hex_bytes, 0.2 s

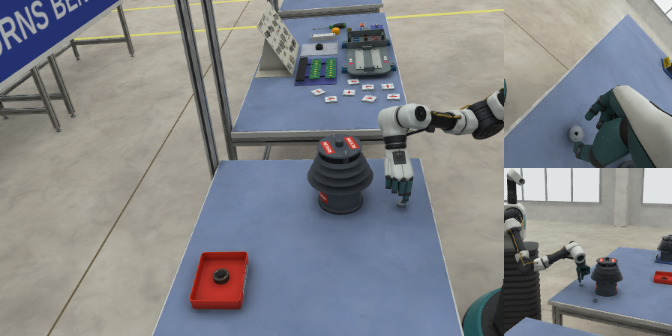R 344 875 1086, 0 100 0, -5 0 -100, 23, tips 15 21 124, 15 73 125, 6 43 74, -10 41 66, -21 39 59. Base. Camera 923, -7 56 83, 99 12 0

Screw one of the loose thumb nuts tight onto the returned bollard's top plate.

8038008E3800800800C4E800800800800800800800800800800800800800800800800800800
